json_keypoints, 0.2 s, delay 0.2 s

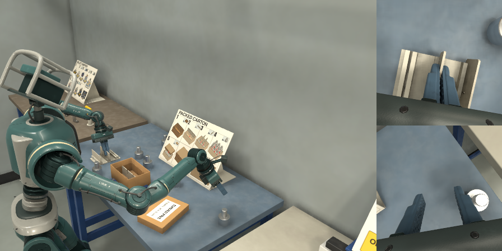R 679 -330 125, 54 -8 -84, -15 -99 0, 46. L 346 338 48, 7 -37 -93, -98 -20 1, 2. Base. Camera -2 -1373 958, 41 82 -40, 90 -44 1
{"right": {"points": [614.1, -320.2, 225.5, 684.0, -297.3, 125.0, 673.9, -362.9, 124.9]}, "left": {"points": [336.9, 382.9, 159.5, 334.7, 336.1, 48.5, 356.4, 340.6, 48.4]}, "base": [0.0, 0.0, 0.000]}

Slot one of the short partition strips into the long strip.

{"right": {"points": [614.0, -320.4, 225.3, 683.9, -297.4, 124.8, 673.8, -363.0, 124.8]}, "left": {"points": [339.2, 348.5, 220.0, 346.5, 303.7, 108.5, 365.2, 311.3, 108.5]}, "base": [-0.1, -0.1, 0.000]}
